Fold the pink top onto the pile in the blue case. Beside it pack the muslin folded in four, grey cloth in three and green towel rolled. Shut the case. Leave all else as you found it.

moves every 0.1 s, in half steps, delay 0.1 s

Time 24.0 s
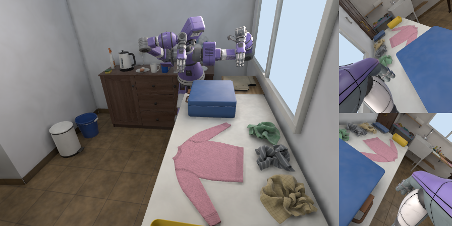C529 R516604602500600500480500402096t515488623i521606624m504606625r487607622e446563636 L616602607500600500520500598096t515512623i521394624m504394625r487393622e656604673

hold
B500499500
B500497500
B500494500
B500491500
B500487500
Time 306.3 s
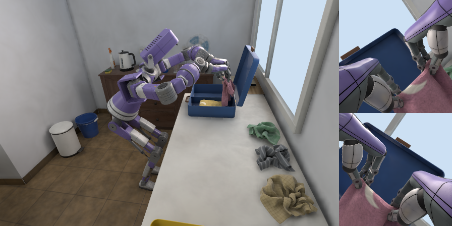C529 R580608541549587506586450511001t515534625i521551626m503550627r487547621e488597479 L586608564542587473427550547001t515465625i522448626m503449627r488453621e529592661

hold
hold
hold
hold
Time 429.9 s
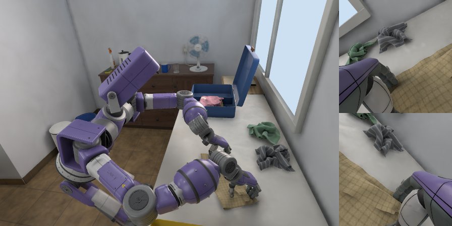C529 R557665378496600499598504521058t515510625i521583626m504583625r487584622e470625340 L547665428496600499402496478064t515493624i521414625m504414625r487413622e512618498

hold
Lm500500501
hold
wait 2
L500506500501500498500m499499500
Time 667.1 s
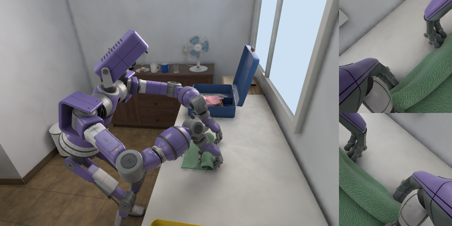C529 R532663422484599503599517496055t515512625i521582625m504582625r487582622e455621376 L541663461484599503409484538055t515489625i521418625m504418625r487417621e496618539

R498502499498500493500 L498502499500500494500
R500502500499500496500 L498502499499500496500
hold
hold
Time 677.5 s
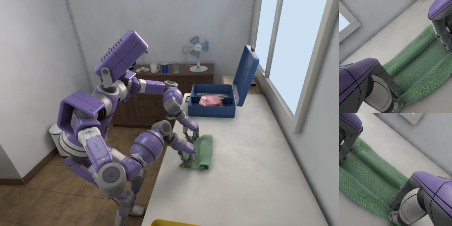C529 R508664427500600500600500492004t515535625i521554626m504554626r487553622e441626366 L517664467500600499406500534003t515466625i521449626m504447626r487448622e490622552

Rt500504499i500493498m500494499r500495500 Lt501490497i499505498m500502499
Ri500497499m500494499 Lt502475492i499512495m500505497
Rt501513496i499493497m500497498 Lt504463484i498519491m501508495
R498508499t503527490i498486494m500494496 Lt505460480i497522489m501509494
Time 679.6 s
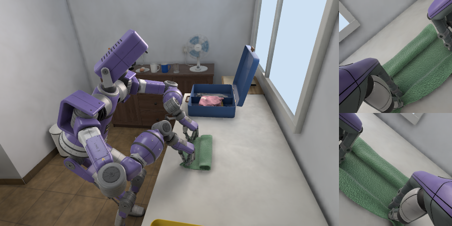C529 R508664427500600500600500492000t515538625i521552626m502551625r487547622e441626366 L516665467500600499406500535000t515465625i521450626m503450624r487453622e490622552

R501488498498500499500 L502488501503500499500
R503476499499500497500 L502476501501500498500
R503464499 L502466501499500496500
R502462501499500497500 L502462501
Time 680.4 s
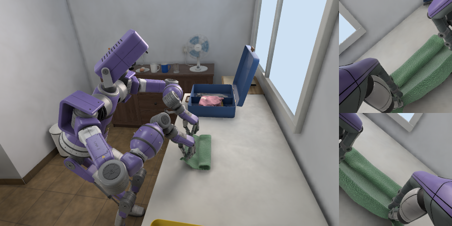C529 R509653427503600499600497492000t515538625i521552626m502551625r487547622e443622366 L517654467503600500406503535000t515465625i521450626m503450624r487453622e492617551

L500496500
R500500500
L500500500
hold
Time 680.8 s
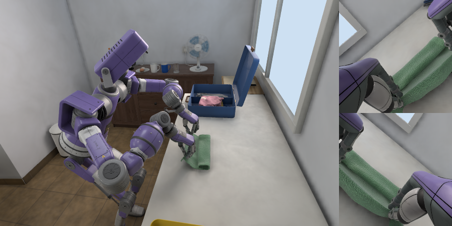C529 R509653427503600499600497492000t515538625i521552626m502551625r487547622e443622366 L517653467503600500406503535000t515465625i521450626m503450624r487453622e492617551

hold
R503482499501500498500 L502482501501500498500
R504462499 L504464501499500497500
R505446497499500496500 L504446499499500496500e509470499
R503440497 L504438501499500496500e509464497
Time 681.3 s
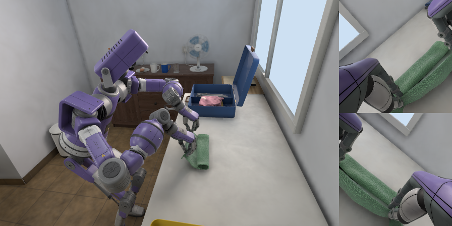C529 R509647427505600499600495492000t515538625i521552626m502551625r487547622e444619366 L518647467504600499406504535000t515465625i521450626m503450624r487453622e493614551

R503432497499500496500 L504430499499500496500e509462497
R503432499499500496500 L502432501499500496500
R502430501e513462498 L502430501499500496500
R500432500501500498500 L499432502499500496500
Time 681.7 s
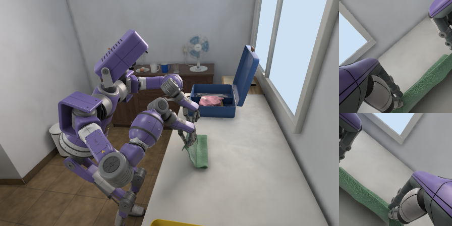C529 R510632426508600498599492493000t515538625i521552626m502551625r487547622e447612366 L519632467508600499406508535000t515465625i521450626m503450624r487453622e495606550

R498432499499500497500 L497432501499500497500
R496430501 L496432501
R494432500501500498500 L496432501
R494434500501500498500 L493434502501500498500
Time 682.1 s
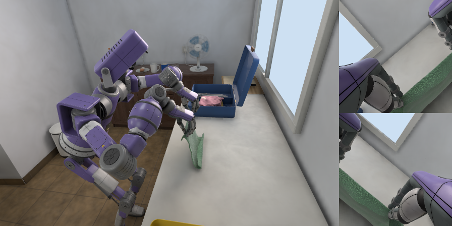C529 R509618426509600498599491493000t515538625i522552626m502551625r487547622e450605368 L518618468509600498407509535000t515465625i521450626m503450624r487453622e496599548

R491432501e510452503 L491432503e499450496
R489434503e503440499 L489434503e493438502
R489446501e498448499 L489444503e497446501
R492458500e496460499 L491460501e498468499
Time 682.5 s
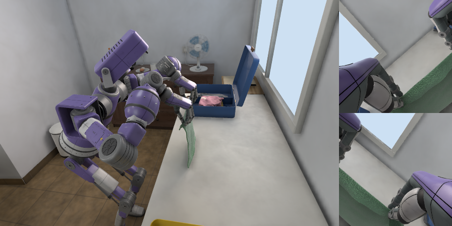C529 R508606427510599498599490493000t515538625i522552626m502551625r487547622e451597368 L516606468510599498407510534000t515464625i521450626m503450624r487453622e496591547

R496478501e496474499 L497478501500500500500
hold
hold
hold
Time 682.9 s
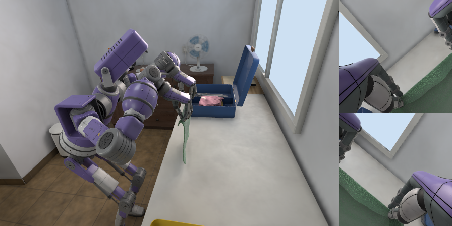C529 R507602427510600498599490493000t515538625i522552626m502551625r487547622e451591368 L516602468510599498407510534000t515464625i521450626m503450624r487453622e496586547

hold
hold
hold
hold
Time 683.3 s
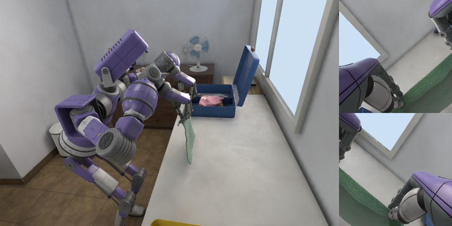C529 R507602427510600498599490493000t515538625i522552626m502551625r487547622e451591368 L516602468510599498407510534000t515464625i521450626m503450624r487453622e496587547

hold
hold
hold
hold
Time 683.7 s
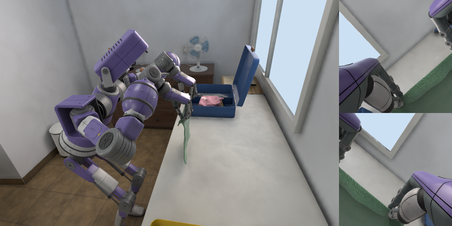C529 R507602427510600498599490493000t515538625i522552626m502551625r487547622e451591368 L516602468510599498407510534000t515464625i521450626m503450624r487453622e496587547

hold
hold
hold
hold
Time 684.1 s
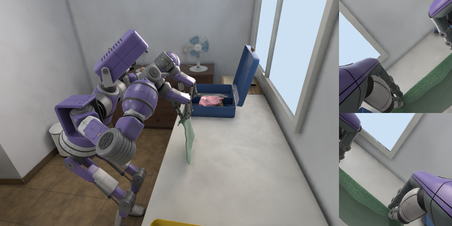C529 R507602427510600498599490493000t515538625i522552626m502551625r487547622e451591368 L516602468510599498407510534000t515464625i521450626m503450624r487453622e496587547

hold
hold
hold
hold
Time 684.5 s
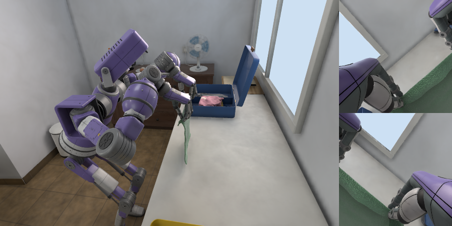C529 R507602427510600498599490493000t515538625i522552626m502551625r487547622e451591368 L516602468510599498407510534000t515464625i521450626m503450624r487453622e496587547

hold
hold
hold
hold
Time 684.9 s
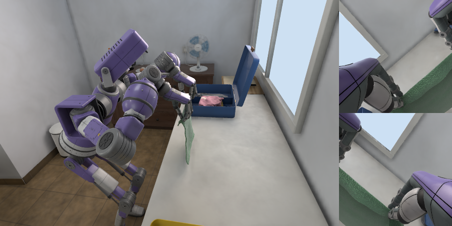C529 R507602427510600498599490493000t515538625i522552626m502551625r487547622e451591368 L516602468510599498407510534000t515464625i521450626m503450624r487453622e496587547

hold
hold
hold
hold
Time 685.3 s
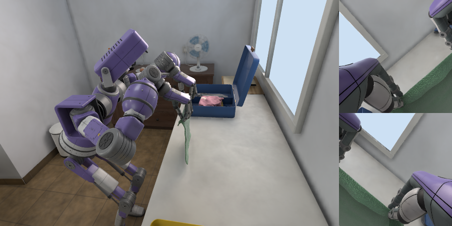C529 R507602427510600498599490493000t515538625i522552626m502551625r487547622e451591368 L516602468510599498407510534000t515464625i521450626m503450624r487453622e496587547

hold
hold
hold
hold
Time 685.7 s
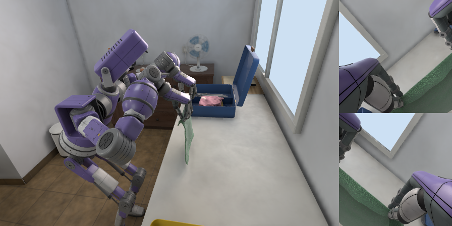C529 R507602427510600498599490493000t515538625i522552626m502551625r487547622e451591368 L516602468510599498407510534000t515464625i521450626m503450624r487453622e496587547

hold
hold
hold
hold
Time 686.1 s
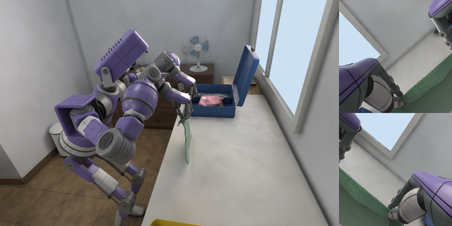C529 R507602427510600498599490493000t515538625i522552626m502551625r487547622e451591368 L516602468510599498407510534000t515464625i521450626m503450624r487453622e496587547

hold
hold
hold
hold
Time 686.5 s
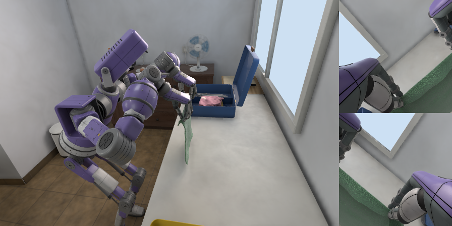C529 R507602427510600498599490493000t515538625i522552626m502551625r487547622e451591368 L516602468510599498407510534000t515464625i521450626m503450624r487453622e496587547

hold
hold
hold
hold
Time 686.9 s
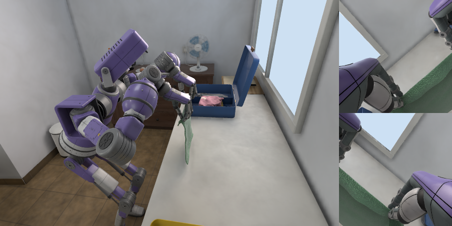C529 R507602427510600498599490493000t515538625i522552626m502551625r487547622e451591368 L516602468510599498407510534000t515464625i521450626m503450624r487453622e496587547

hold
hold
hold
R496514501499500497500 L496516501
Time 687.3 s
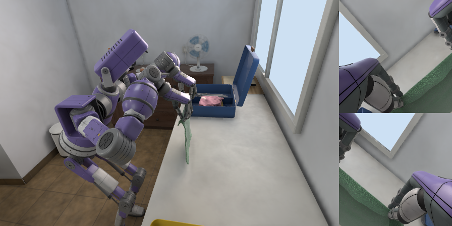C529 R507602427510600498599490493000t515538625i522552626m502551625r487547622e451591368 L516602468510599498407510534000t515464625i521450626m503450624r487453622e496587547

R496530501 L496530501498500499500
R516538497 L516538497
R540534492 L540534492
R556530488 L556532488
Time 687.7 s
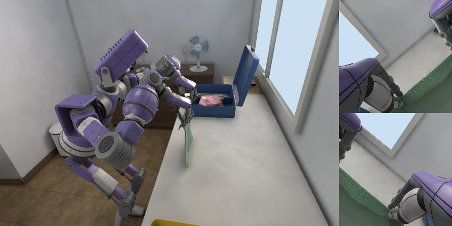C529 R509608426511599498599489493000t515538625i522552626m502551625r487547622e450594367 L517608468510599497407511534000t515464625i521450626m503450624r487453622e496590548

R559528487 L559528487
R556532488 L556532488
R554538489 L552536489
R552542489 L550542488
